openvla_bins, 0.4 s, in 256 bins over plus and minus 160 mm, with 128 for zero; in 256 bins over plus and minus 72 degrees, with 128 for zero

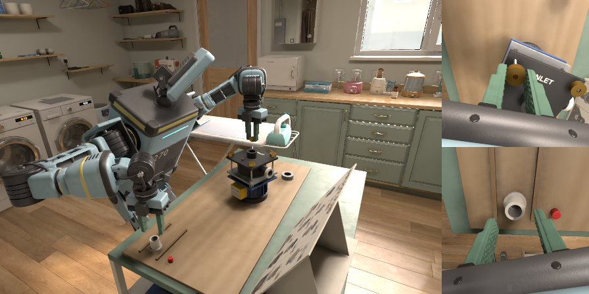R -207 248 826, 5 92 39, 96 6 -26, 48. L 127 -39 1095, 6 92 40, 74 23 -63, 24. Base. Camera 633, -5 -92 -39

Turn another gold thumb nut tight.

128 128 128 128 128 128 110 128 144 134 128 128 128 26 128 128 128
